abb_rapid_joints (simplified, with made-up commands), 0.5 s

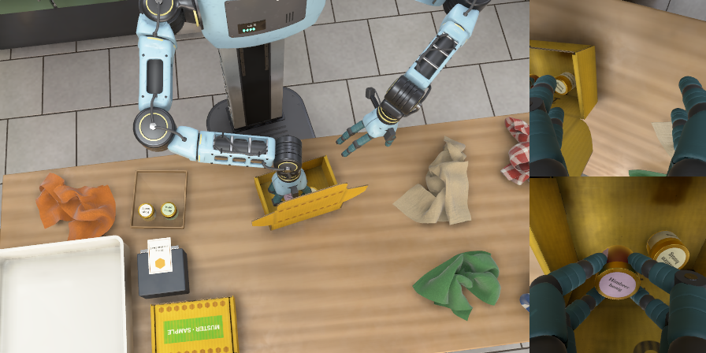R joints 74 24 -92 94 65 -79 -19, 487 -45 79, 17 0 -98, -2 100 0, 18, tips 19 -17 129, 19 17 130, -19 18 130, -19 -19 130. L joints 73 64 -80 120 88 -75 -32, 416 179 151, 3 -27 -96, -6 96 -27, 112, tips 19 66 131, 19 -66 131, -19 -66 132, -19 66 131. Torso joints 786. Base. Camera 863 -200 1411, -32 7 -94, 27 96 -2
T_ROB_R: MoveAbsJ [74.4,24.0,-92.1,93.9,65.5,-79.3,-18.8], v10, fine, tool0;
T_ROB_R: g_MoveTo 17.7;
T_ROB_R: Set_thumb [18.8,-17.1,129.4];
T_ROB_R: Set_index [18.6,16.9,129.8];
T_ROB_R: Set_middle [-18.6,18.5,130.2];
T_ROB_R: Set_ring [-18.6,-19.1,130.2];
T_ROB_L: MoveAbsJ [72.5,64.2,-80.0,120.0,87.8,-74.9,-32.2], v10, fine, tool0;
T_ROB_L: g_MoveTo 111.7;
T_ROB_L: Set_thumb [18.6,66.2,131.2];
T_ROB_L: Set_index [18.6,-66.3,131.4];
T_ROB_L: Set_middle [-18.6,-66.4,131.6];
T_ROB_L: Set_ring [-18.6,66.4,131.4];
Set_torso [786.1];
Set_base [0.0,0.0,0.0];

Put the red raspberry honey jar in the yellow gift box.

T_ROB_R: MoveAbsJ [71.5,22.8,-95.5,90.4,62.5,-74.3,-18.7], v100, fine, tool0;
T_ROB_R: g_MoveTo 2.8;
T_ROB_R: Set_thumb [18.8,-11.6,127.4];
T_ROB_R: Set_index [18.6,6.9,125.8];
T_ROB_R: Set_middle [-18.6,7.5,125.7];
T_ROB_R: Set_ring [-18.6,-7.6,125.7];
T_ROB_L: MoveAbsJ [72.5,64.2,-80.1,120.0,87.8,-74.8,-32.2], v10, fine, tool0;
T_ROB_L: Set_thumb [18.6,66.3,131.2];
T_ROB_L: Set_index [18.6,-66.2,131.4];
T_ROB_L: Set_middle [-18.6,-66.3,131.7];
T_ROB_L: Set_ring [-18.6,66.3,131.5];
